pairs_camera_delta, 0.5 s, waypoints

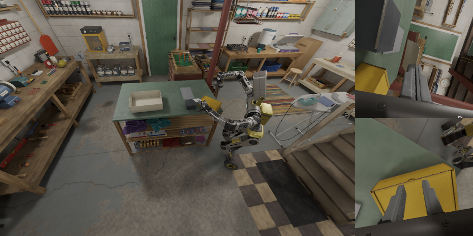R 497 -338 1576, 1 72 69, 77 43 -46, 28. L 252 -189 1453, -38 -57 73, -3 -78 -62, 0. Base. Camera 1925, 3 -70 -72

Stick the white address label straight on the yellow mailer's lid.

R: position x=-43 y=+7 z=-36 rotation rx=-1.5 ry=+22.7 rz=+20.3 | L: position x=+91 y=-21 z=+23 rotation rx=-3.4 ry=-8.9 rz=-12.2 | base forward=+0 left=+0 turn_left=+0.0
